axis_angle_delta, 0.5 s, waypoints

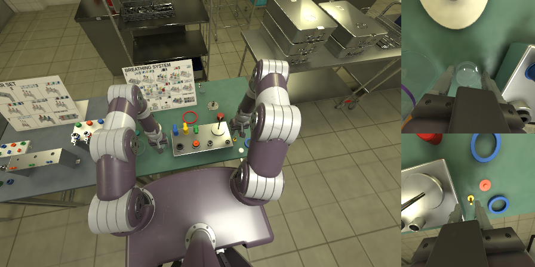R 392 -303 86, 0 1 -100, -5 -100 -1, 32. L 419 147 20, 1 0 -100, -1 -100 0, 67. Base. Camera 6 -14 889, 46 -9 -88, -20 -98 0

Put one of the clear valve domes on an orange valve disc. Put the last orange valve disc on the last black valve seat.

right position: 2.2 -6.3 -2.0; rotation: -0.26 -0.01 0.96 2.7
left position: 0.0 0.0 -0.1
base: 0.0 0.0 0.0
